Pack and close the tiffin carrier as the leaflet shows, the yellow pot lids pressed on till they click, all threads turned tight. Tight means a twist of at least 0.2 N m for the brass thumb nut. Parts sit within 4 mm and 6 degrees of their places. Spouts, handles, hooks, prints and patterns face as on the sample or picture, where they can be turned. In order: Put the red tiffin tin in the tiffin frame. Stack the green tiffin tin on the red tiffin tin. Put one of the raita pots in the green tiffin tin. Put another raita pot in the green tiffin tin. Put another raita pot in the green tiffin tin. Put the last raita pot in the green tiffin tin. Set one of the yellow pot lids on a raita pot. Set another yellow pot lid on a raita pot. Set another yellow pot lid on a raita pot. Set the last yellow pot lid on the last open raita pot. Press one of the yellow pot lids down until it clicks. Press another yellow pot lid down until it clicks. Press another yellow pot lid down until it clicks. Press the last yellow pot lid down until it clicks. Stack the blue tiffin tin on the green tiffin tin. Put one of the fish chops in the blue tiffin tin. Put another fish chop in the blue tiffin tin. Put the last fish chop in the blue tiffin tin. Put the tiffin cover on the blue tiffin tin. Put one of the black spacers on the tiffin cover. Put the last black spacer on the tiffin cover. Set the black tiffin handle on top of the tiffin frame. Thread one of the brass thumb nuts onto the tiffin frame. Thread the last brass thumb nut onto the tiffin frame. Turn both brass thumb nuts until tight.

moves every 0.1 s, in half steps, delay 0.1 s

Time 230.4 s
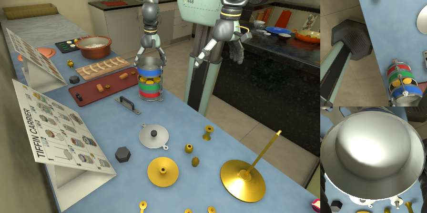C542 R492594446498600500595502532126t500421643i523569647m500574645r477570647e449484492 L556563390500600500406500467126t500585639i523416640m500416640r477416640e627470393

R499534503
R499524503
R500518504
R502512504
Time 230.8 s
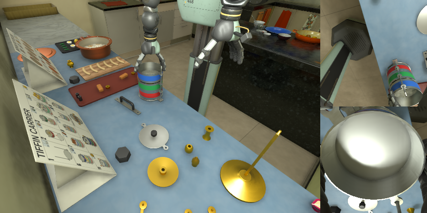C542 R492601447498600500595502532126t500421643i523569647m500574645r477570647e448490490 L555563390500600500406500467126t500585639i523416640m500416640r477416640e627470393

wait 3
R499500503t500513505i500494501m500496501r500490503
Rt500504502i500498501m500499501r500497501
Rt500499500i500501500m500501500r500501500
hold
Rt500500499i500501500m500501500
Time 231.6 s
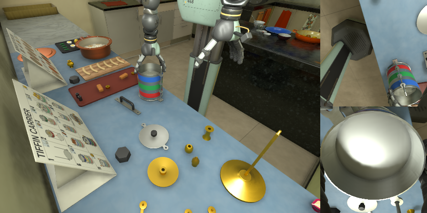C542 R492602447498600500595502532126t500419643i523570647m500575644r477572646e448491489 L556563390500600500406500467126t500585639i523416640m500416640r477416640e627470393

Rt500500499r500501500
Rt500498498i500503500m500503500r500503500
Rt500494496i500508497m500506498r500509497
Rt500492495i500511495m500508496r500511495
Rt500494496i500510495r500509495
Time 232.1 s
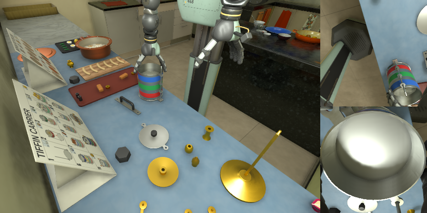C542 R492602447498600500595502532126t500417641i523575645m500579644r477577645e448491489 L556563390500600500406500467126t500586639i523416640m500416640r477416640e627470393

Rt500498498i500507496
Rt500501500
Rt500501501
hold
R501496502
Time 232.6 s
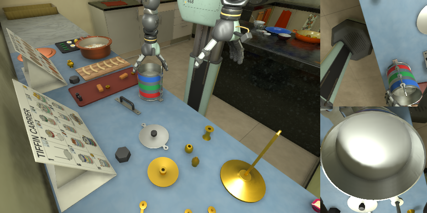C542 R492602447498600500595502532126t500414638i523584641m500584640r477584641e448491489 L556563390500600500406500467126t500585639i523416640m500416640r477416640e627470393

R501490502
R500480504
R500462504
R501448502
